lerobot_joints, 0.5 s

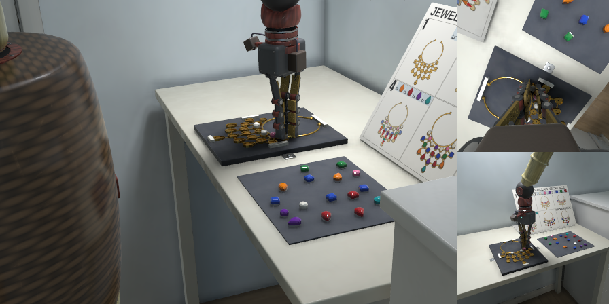R joints -25 52 31 66 0 31 95, 628 281 818, 0 0 -100, -94 -35 0, 11. Torso joints 374. Camera 57 -674 1246, 39 83 -39, 89 -44 -6
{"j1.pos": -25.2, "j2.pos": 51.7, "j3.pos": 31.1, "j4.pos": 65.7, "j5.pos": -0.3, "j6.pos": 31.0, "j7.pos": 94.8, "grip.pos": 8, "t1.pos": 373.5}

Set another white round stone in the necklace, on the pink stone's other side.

{"j1.pos": -25.2, "j2.pos": 53.2, "j3.pos": 30.9, "j4.pos": 64.6, "j5.pos": -0.3, "j6.pos": 30.9, "j7.pos": 94.8, "grip.pos": 0, "t1.pos": 373.1}
